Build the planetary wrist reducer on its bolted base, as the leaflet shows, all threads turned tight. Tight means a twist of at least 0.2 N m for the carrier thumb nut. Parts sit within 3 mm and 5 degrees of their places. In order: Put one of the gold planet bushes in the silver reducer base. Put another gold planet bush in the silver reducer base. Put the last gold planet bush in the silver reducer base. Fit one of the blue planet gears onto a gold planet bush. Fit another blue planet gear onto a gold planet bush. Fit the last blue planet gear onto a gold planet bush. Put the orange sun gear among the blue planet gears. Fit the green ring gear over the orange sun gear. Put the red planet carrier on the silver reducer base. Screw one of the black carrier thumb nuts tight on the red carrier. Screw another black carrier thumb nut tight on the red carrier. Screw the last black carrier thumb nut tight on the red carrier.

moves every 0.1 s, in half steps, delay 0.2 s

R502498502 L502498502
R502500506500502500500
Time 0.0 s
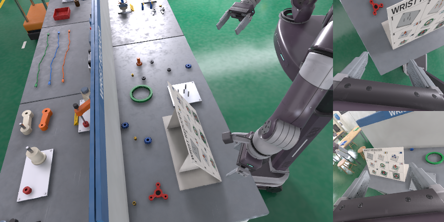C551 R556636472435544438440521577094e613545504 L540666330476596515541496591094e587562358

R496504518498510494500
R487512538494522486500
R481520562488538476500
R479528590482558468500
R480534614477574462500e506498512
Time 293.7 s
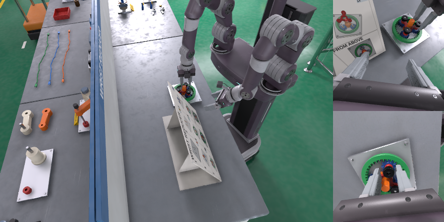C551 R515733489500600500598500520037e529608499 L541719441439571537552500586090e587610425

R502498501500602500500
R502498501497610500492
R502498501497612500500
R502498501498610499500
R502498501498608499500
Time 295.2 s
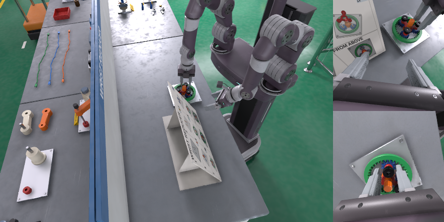C551 R515733489499600500600501500037e529607499 L541719441439571537552500586090e587610425

R502498501
hold
hold
R502498501499544502483
R502498501499586502500
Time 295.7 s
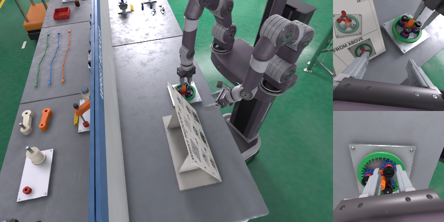C551 R515733489500600500591500540037e528607498 L541719441439571537552500586090e587610425

R500498500497604500500
R500498500498606499500
R500498500498606499500
R500498500499606502490
R500498500499606502500
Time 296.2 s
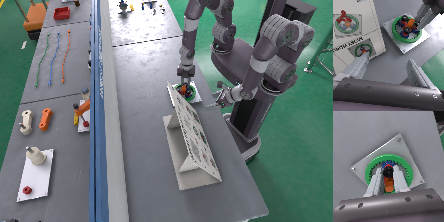C551 R515733489500600500596500472026e529607498 L541719441439571537552500586090e587610425

R500498500497590500511
R500498500499516502500
R502500501500438500500
R502500501500398500500
R502498501502390501500
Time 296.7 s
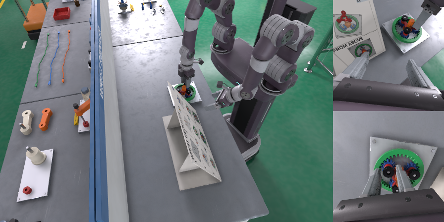C551 R515733489499600500555501416037e530608499 L541719441439571537552500586090e587610425

R502498501502388501500
R503498500502390501500
R502500501502390501500
R502498501502406501483
R502498501500482500500
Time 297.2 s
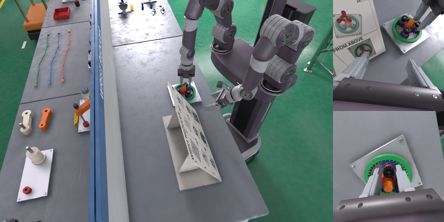C551 R515733489499600500600501499037e529607498 L541719441439571537552500586090e587610425

R500498500498562499500
R500498500498602499500e505500504
R500498500500610500492
R500498500500608500500
R500498500497608500500
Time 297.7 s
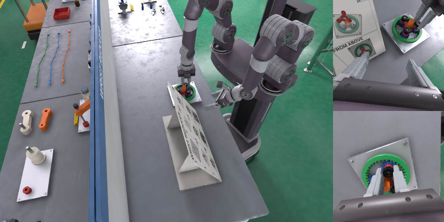C551 R515733489500600500600500495025e528607498 L541719441439571537552500586090e587610426

R500498500497610500500
R500498500497596500512
R500498500500520500500
R502498501500438500500
R503498500500398500500
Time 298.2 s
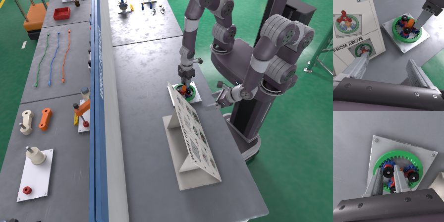C551 R515733489499600500553501415037e529608498 L541719441439570537552500586090e587610426

R503498500502390501500
R502500501502390501500
R502500501502390501500
R502498501502390501500
R502498501503406500483
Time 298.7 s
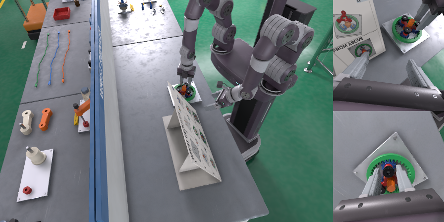C551 R515733489499600500598501479037e529607498 L541719441439571537552500586090e587610426

R502498501500482500500
R500498500498562499500
R500498500498602499500
R500498500499610502500
R500498500499610502490
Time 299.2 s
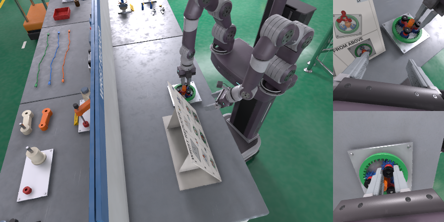C551 R515733489500600500599500516026e528607497 L541719441439571537552500586090e587610426

R500498500497610500500
R500498500497610500500
R500498500497596500511
R500498500499520502500
R502498501500438500500
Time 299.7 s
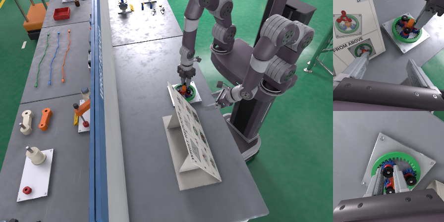C551 R515733489500600501566501425025e528607498 L541719441439571537552500586090e587610426

R503500500500398500500
R503500500502390501500
R502498501502390501500
R502498501503390500500
R502498501503390500500
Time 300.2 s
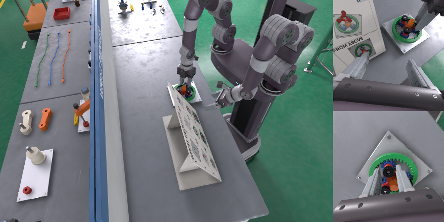C551 R515733489499600500591501460036e528607498 L541719441439571537552500586090e587610426

R502500501500406500484
R502498501500480500500
R500498500499562502500
R502498501499604502500
R502498501497610500500
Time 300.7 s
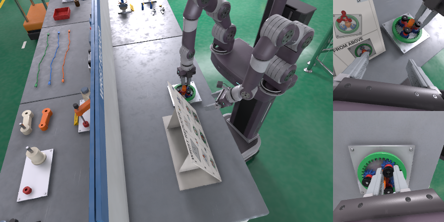C551 R515733489500600500594500533026e527607497 L541719441439571537552500586090e587610426

R502498501498610499490
R502498501498608499500
R502498501498610499500
R502498501498596499512
R502498501500520500500
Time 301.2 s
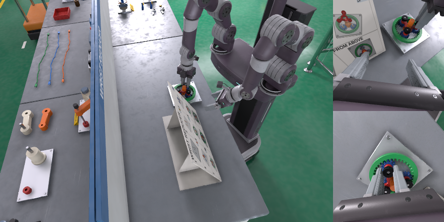C551 R515733489500600500580501440025e527607497 L541719441439571537552500586090e587610426

R502498501500438500500
R503500500500398500500
R503500500502390501500
R502498501502390501500
R500498500500392500500
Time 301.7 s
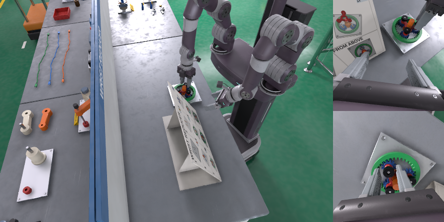C551 R515733489500600500581500442037e527607497 L541719441439571537552500586090e587610426

R502500501501400498500
R502498501500412500500
R502498501500446500500
hold
R500498500500498500500
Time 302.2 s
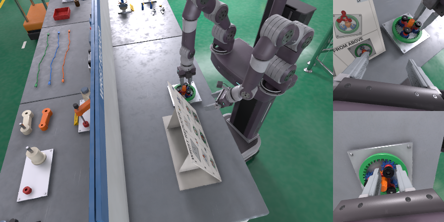C551 R515733489499600500595500532037e525606496 L541719441439571537552500586090e587610426

hold
hold
R502498501500544500483
R502498501497586500500
R502498501497604500500
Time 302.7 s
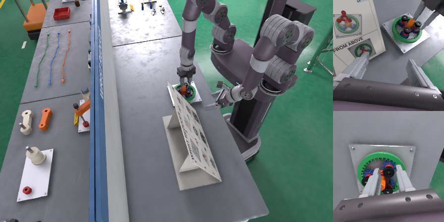C551 R515733489499600501592500540037e525606496 L541719441439571537552500586090e587610426

R500498500500604500500
R500498500500604500491
R500498500500604500500
R500498500500604500500
R500498500500590500512
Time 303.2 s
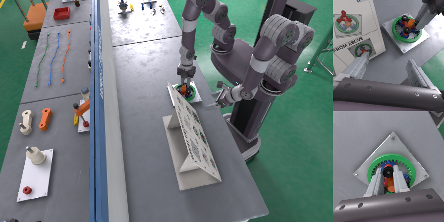C551 R515733489500600500589500454025e525607496 L541719441439571537552500586090e587610426

R500498500500516500500
R502500501502438501500
R503500500502398501500
R503498500502392501500
R502498501500390500500
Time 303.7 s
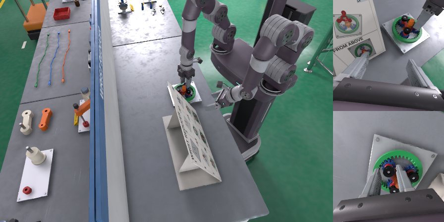C551 R515733489500600500568500427037e525607496 L541719441439571537552500586090e587610426

R502498501501390498500
R502498501501390498500
R502498501501408498483
R502498501500482500500
R500498500498562499500
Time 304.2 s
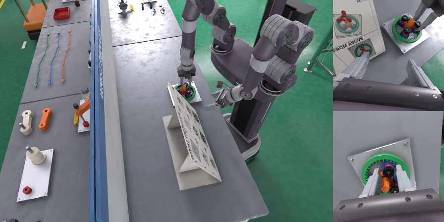C551 R515733489499600501598501520037e525606495 L541719441439571537552500586090e587610426

R500498500498602499500
R500498500497610500500
R500498500497612500490
R500498500497612500500
R500498500499612502500
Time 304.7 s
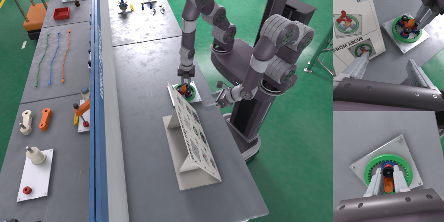C551 R515733489500600500597500477026e525607495 L541719441439571537552500586090e587610426

R500498500500598500511
R500498500501522498500
R500496500503440500500
R500496500502398501500
R503498500502390501500
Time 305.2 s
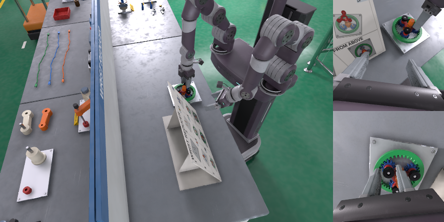C551 R515733489500600500555500417037e524607495 L541719441439571537552500586090e587610426

R503498500502392501500
R502498501502392501500
R500498500500392500500
R502498501501406498483e505500504
R502498501501482498500
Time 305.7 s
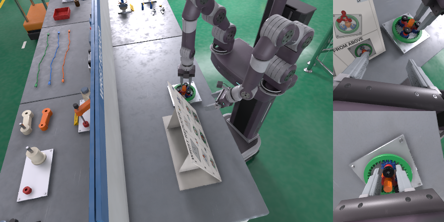C551 R515733489499600501600501500037e525606495 L541719441439571537552500586090e587610426

R503498500498558499500
R500498500497600500500
R500498500499608502500
R500496500500610500492
R500496500500610500500
